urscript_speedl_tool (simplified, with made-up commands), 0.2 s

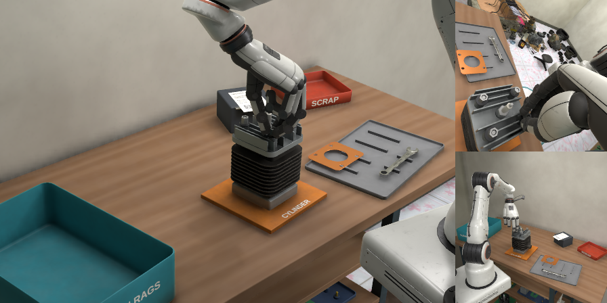R 106 699 1351, -2 100 -1, 100 2 -2, 1, tips 21 55 177, 34 77 178, 9 77 178, -14 58 86, -30 57 77. Base. Camera 904, 1 49 87, 100 -2 0

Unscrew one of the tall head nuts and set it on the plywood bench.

speedl(in_tool([-0.008, 0.004, -0.002, -0.01, -0.01, -2.00]), a=5)
rq_move(255)
set_thumb([0.000, 0.000, 0.000])
set_index([0.000, 0.000, 0.000])
set_middle([0.000, 0.000, 0.000])
set_ring([-0.005, 0.001, -0.011])
set_little([0.000, 0.004, -0.009])
set_base([0.000, 0.000, 0.00])
